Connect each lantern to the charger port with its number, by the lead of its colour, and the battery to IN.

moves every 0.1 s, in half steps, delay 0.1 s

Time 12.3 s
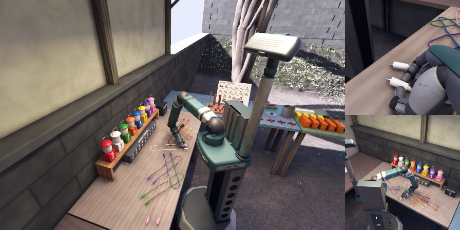C530 R530748535558581495492500400000t518535605i519557607m506544570e520627534

R498458499t500504499i500495498m500500497
R500438500t501503499i500496498m500500497
R500414500501502498500m500500497
R496390499505504496500t501504498m500500497
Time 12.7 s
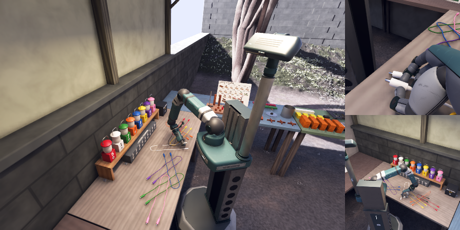C530 R530737535558581496492500400001t518534606i519557608m506544567e522616531

R486376495511508491500t501506497i501495497m500500497
R475374490522514484500t501507497i501493497m500501498
R463386486531522478500t501508497i501492496
R454404482540530475500t501509496i501491495m500501499
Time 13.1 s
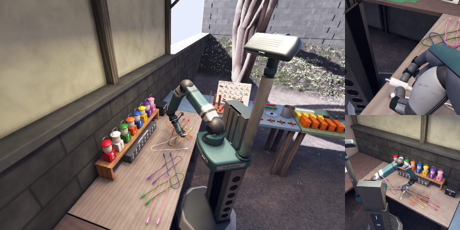C530 R527711533565576501485514402001t518535606i519557608m506544563e524595519

R448422480546536474500t501510495
R446436478546540477500i501490494
R448444480547544480500t502511495i502489494
R448452480546548484500
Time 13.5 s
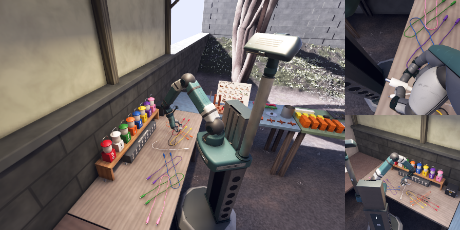C530 R516694529578562505467549419001t518535606i518557607m506545563e524584507

R448458480544550487500
R451464479543552489500
R451470479540554492500
R449476478538554495500
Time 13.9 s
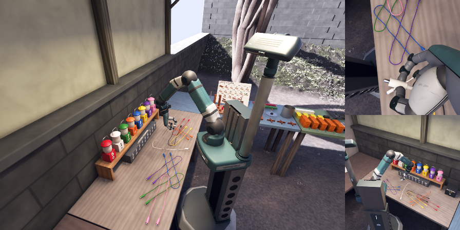C530 R505685523584554494449574456001t518535606i523556608m506545563e526578498

R450482476537556497500
R450488476536560501500
R450494476535560503500
R450500474531562505500
